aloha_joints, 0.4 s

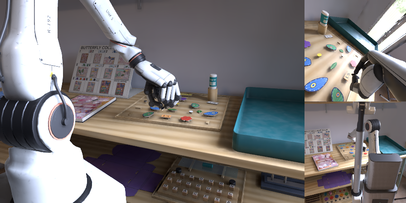R joints -26 8 120 -65 72 98, 530 71 54, 2 -1 -100, 40 -92 2, 0, tips 24 53 155, 26 79 157, 9 63 89, -15 60 80, -31 59 73. Torso joints 401. Base. Camera -88 -465 353, 69 66 -31, 68 -73 -4
[-0.447, 0.140, 2.099, -1.130, 1.262, 1.707, 0.00, 0.024, 0.053, 0.155, 0.026, 0.079, 0.157, 0.009, 0.063, 0.089, -0.015, 0.060, 0.080, -0.031, 0.059, 0.073, 0.401, 0.000, 0.000, 0.000]

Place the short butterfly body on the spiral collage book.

[-0.676, 0.140, 2.085, -1.085, 1.394, 1.759, 0.00, 0.025, 0.057, 0.152, 0.027, 0.075, 0.154, 0.009, 0.063, 0.089, -0.015, 0.061, 0.079, -0.030, 0.058, 0.073, 0.401, 0.000, 0.000, 0.000]
